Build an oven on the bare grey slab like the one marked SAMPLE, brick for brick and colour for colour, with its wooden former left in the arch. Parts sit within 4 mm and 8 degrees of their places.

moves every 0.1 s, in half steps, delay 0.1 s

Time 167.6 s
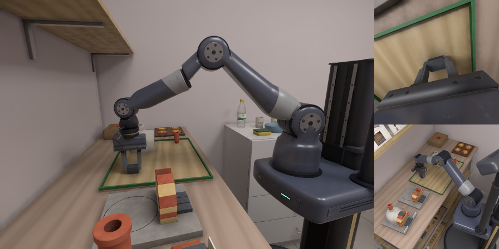C513 R447574405500600500401500483039e522474401

R538432451500498500500
R545430437
R550434432500498498500
R552438431
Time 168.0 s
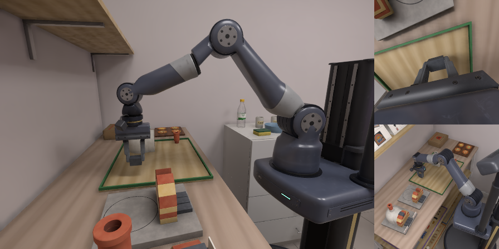C513 R455561394499600500402499482039e533463395

R552442431500498500500
R550442431500496500500
R552440429
R554442429
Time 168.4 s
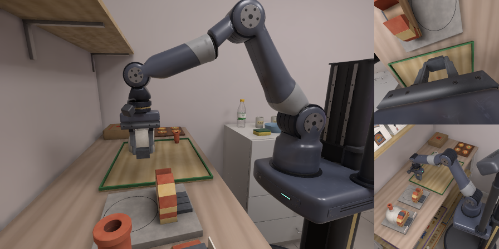C513 R467548378499600500402499480039e545454389

R552448429498498500500
R553462427498496500500
R555482426500496498500
R544520441
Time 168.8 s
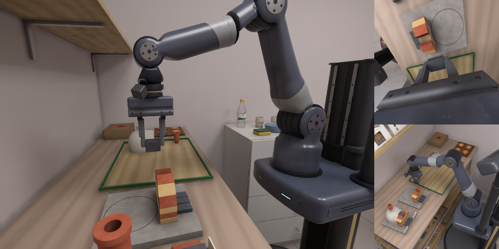C513 R478538362499600500403499478039e555449384

R532554458
R516556480
R505538495498498500500
R500518502
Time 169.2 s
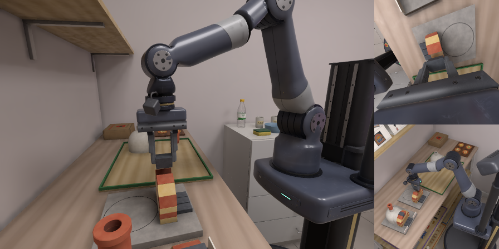C513 R484548354500600500403500477039e553450381

R500506502
hold
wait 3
R501498504
hold
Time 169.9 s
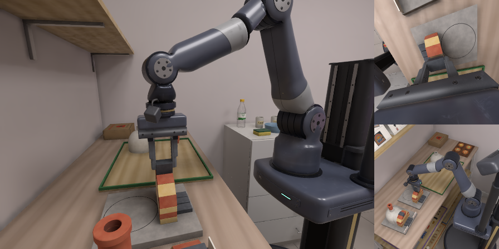C513 R484549354500600499403499476039e553451381

hold
hold
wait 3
R500508502
R500516502
